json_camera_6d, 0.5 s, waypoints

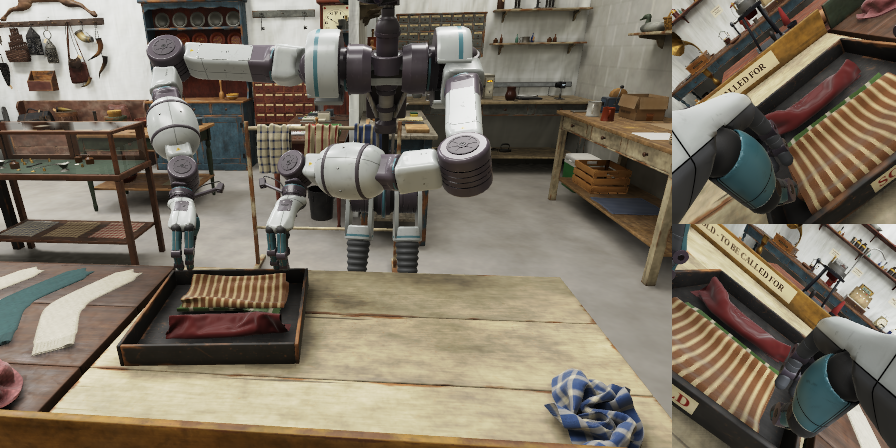R -386 98 1172, 1 99 15, 13 15 -98, 19, tips 21 39 153, 30 78 154, 6 77 154. L -140 96 1161, 2 97 26, 15 -26 95, 19, tips 21 -38 153, 30 -77 154, 6 -77 154. Base. Camera 1402, -2 -93 -36
{"right": {"position": [-0.386, 0.098, 1.172], "rotation": [0.992, -0.027, 0.123, 0.126, 0.145, -0.981], "gripper": 0.019, "thumb": [0.021, 0.039, 0.153], "index": [0.030, 0.078, 0.154], "middle": [0.006, 0.077, 0.154]}, "left": {"position": [-0.140, 0.096, 1.161], "rotation": [-0.988, -0.022, 0.151, 0.151, -0.256, 0.955], "gripper": 0.019, "thumb": [0.021, -0.038, 0.153], "index": [0.030, -0.077, 0.154], "middle": [0.006, -0.077, 0.154]}, "base": [0.000, 0.000, 0.000]}

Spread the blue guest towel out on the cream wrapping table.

{"right": {"position": [-0.400, 0.050, 1.119], "rotation": [0.992, -0.040, 0.119, 0.125, 0.229, -0.965], "gripper": 0.019, "thumb": [0.021, 0.038, 0.153], "index": [0.030, 0.078, 0.154], "middle": [0.006, 0.077, 0.154]}, "left": {"position": [-0.130, 0.047, 1.107], "rotation": [-0.989, -0.030, 0.148, 0.149, -0.321, 0.935], "gripper": 0.018, "thumb": [0.021, -0.038, 0.153], "index": [0.030, -0.077, 0.154], "middle": [0.006, -0.078, 0.155]}, "base": [0.000, 0.000, 0.000]}
